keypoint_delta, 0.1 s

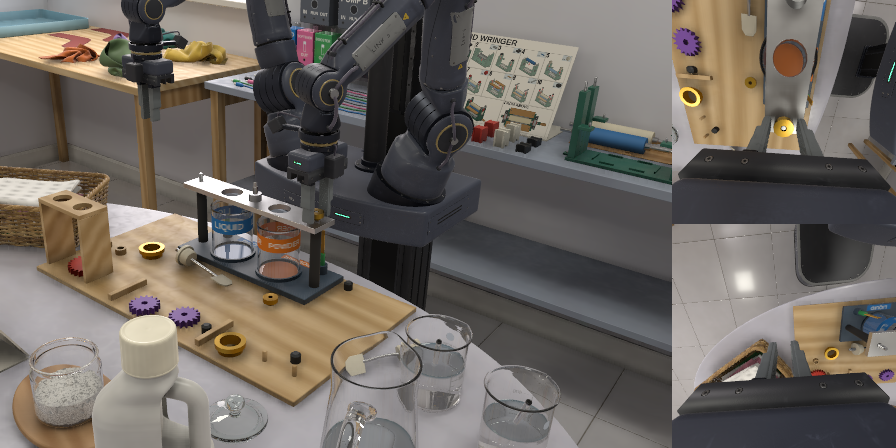R -381 413 1472, 0 100 0, 81 0 -59, 19. L -12 484 1136, 0 100 1, 59 -1 80, 36. Base. Camera 1385, 2 41 91, 100 -5 0

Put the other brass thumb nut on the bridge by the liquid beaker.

R500500500 L500496500504500505497500496 B500500500
